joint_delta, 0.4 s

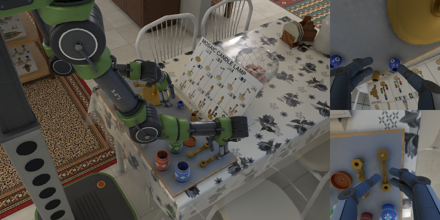R joints 20 17 64 37 -96 67, 531 -317 837, 0 0 -100, 3 -100 0, 18, tips 0 -18 146, 12 17 147, -12 17 146. L joints -26 2 81 -36 -51 -90, 539 30 839, 26 -32 -91, 76 65 -1, 49, tips 0 34 146, 12 -32 147, -12 -32 146. Torso joints 757. Base. Camera -96 -844 1892, 39 57 -72, 84 -54 3

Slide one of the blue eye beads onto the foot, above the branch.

R500499502500499500501t500501500i500500500m500500500 L535539438505570492501t500500500i500500500m500500500 B500500500
